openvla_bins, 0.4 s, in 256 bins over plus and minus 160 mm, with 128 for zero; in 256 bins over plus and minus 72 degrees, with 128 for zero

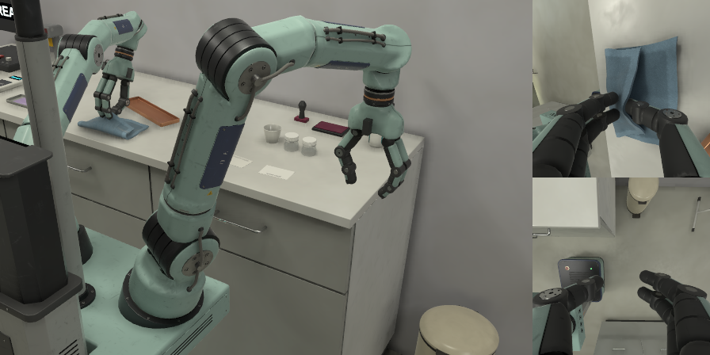R 218 6 1254, -2 88 47, 83 27 -48, 58, tips 0 -41 177, 15 39 178, -15 39 178. L -501 -207 1897, -25 97 6, 45 6 89, 6, tips 0 15 177, 15 -14 178, -15 -13 178. Camera 766, 2 -89 -46

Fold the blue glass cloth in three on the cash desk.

128 128 128 128 128 128 97 128 128 128 128 128 128 128 128 128 131 118 127 142 160 126 30 128 131 128 128 125 128 128 125 128
